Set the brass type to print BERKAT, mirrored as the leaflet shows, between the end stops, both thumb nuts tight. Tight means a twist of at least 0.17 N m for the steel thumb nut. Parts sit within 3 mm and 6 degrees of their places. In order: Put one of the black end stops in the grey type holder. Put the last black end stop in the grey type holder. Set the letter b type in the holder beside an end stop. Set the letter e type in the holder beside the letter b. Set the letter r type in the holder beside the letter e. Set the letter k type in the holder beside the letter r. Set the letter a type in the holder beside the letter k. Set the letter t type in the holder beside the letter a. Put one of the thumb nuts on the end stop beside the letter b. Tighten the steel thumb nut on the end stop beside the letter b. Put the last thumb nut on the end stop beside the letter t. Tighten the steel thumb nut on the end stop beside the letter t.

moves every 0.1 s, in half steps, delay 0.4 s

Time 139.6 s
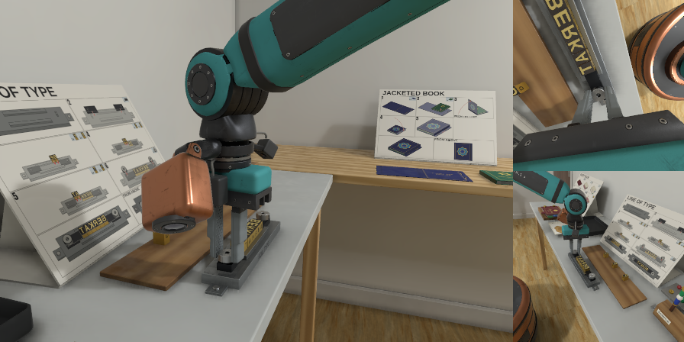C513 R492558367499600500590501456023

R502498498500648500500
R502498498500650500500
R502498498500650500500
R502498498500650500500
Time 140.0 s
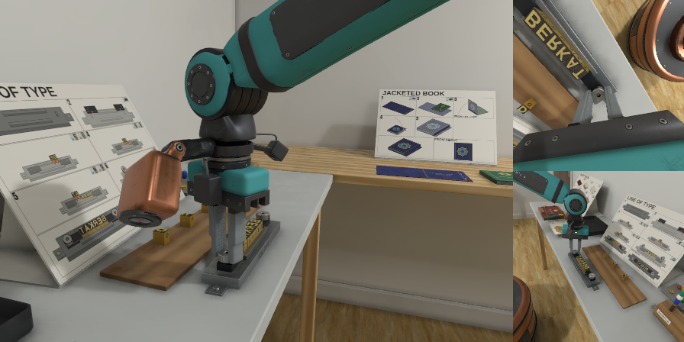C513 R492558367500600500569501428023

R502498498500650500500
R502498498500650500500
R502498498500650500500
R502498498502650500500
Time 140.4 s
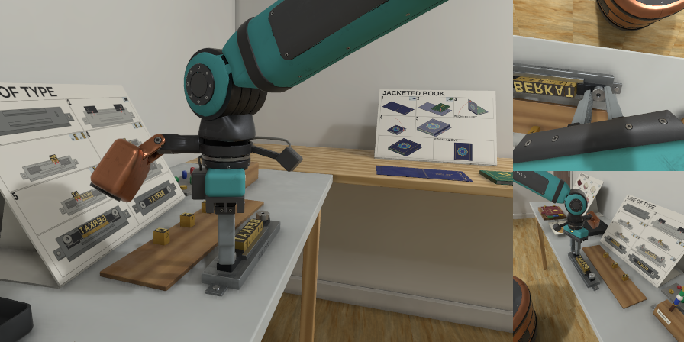C513 R492558367500600500495500400023

R502498498502648500500
R502498498502648500500
R502498498500648498500
R502498498500648498500
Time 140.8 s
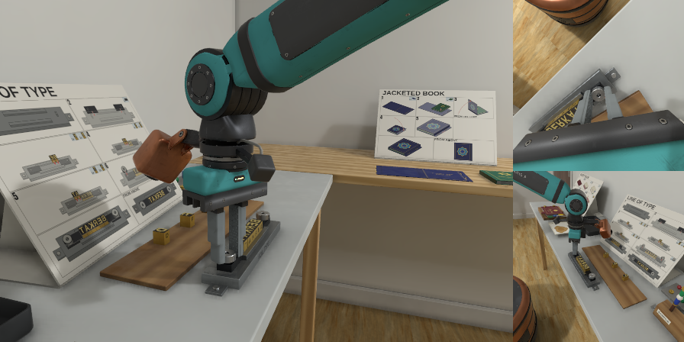C513 R492558367500600499423499436023

R502498498500648498500
R502498498500648498500
R502498498500648500500
R502498498498648500500
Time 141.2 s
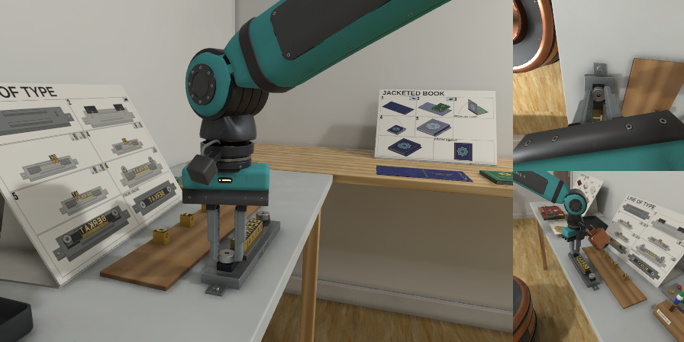C513 R492558367499600500401499513022

R502498498498648500500
R504498498498644500500
R504498498498608498500
R502498498498564498500
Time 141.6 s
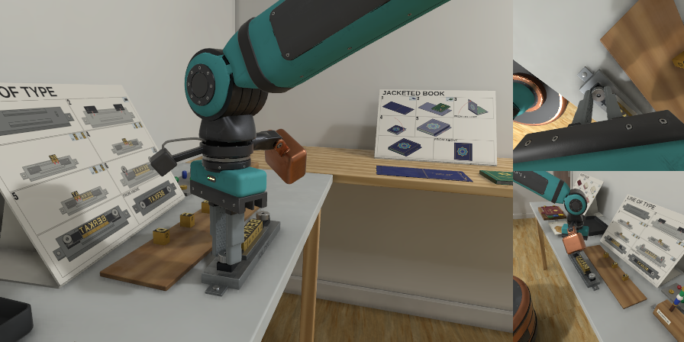C513 R491558367499600501442499581022

hold
R500498498500510500500
hold
hold
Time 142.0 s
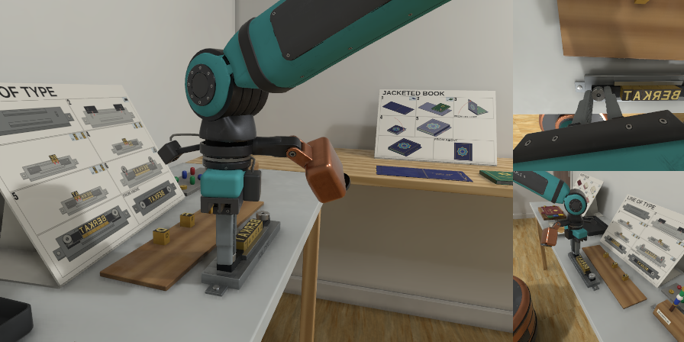C513 R492558367499600501515499599022

hold
R502498498500502500516
hold
hold
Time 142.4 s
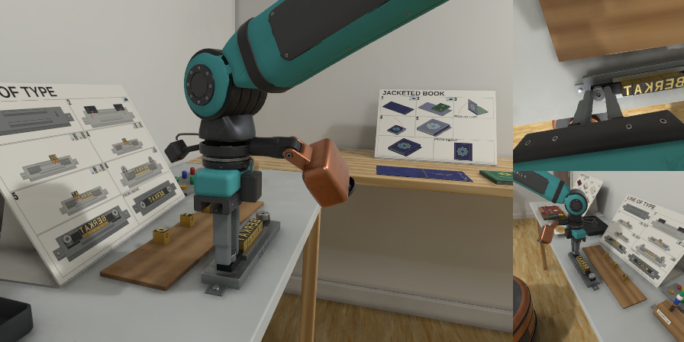C513 R492558367500600500526500597022

hold
hold
hold
R500488500
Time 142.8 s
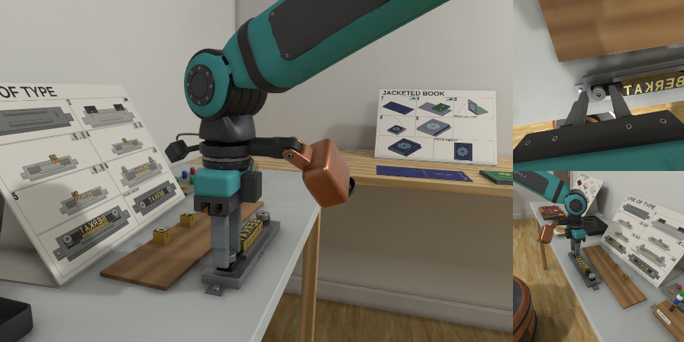C513 R492558367500600500526500596038

R500472500
R500442498
R500412498
R502384496
R500368498
R500372498
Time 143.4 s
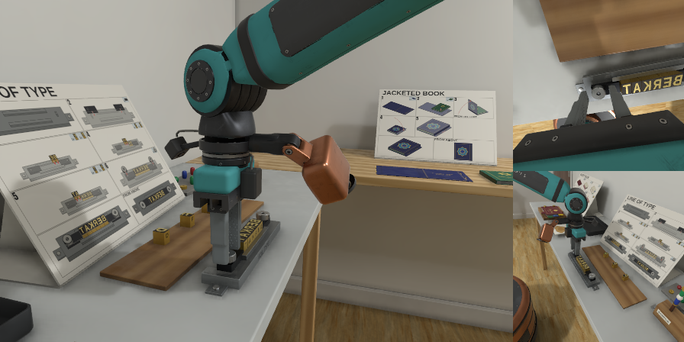C513 R492556367500600500527500596038

R500388498
R502416498
R502442498
R502468498
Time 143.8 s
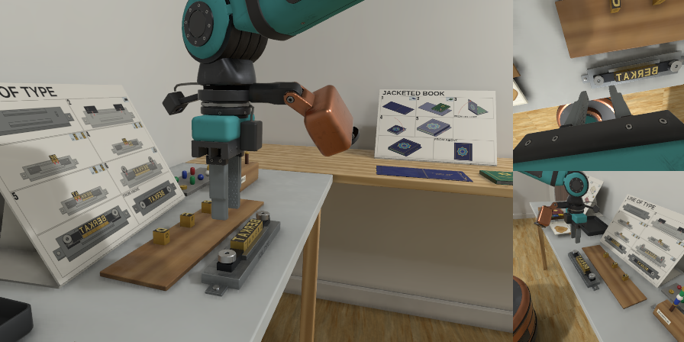C513 R491539367500600500527500596038

hold
hold
hold
hold
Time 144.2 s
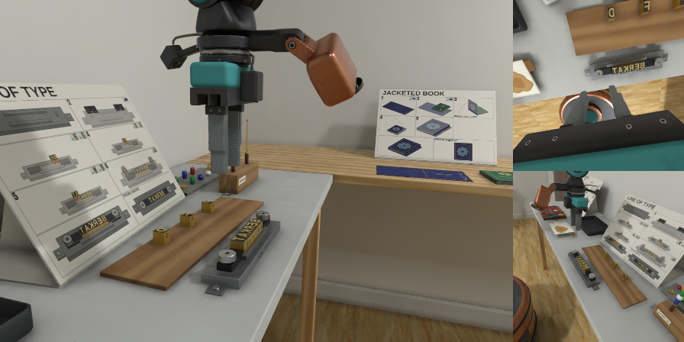C513 R492525367500600500527500596038

hold
hold
hold
hold
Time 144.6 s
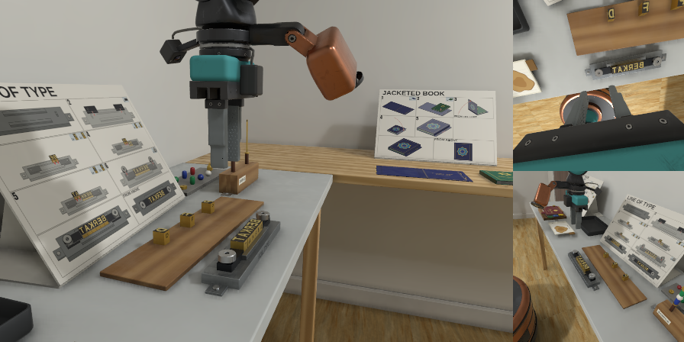C513 R491524367500600500527500596038

hold
hold
hold
hold
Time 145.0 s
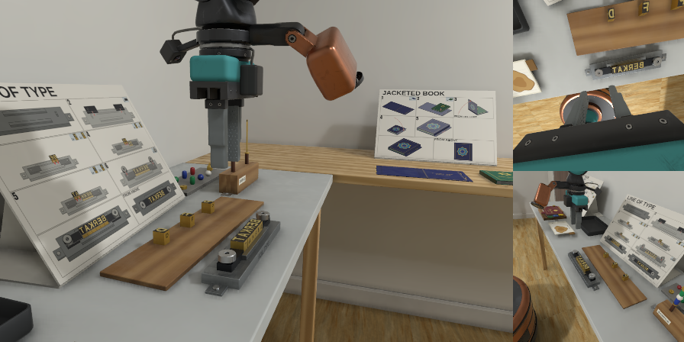C513 R491524367500600500527500596038

done
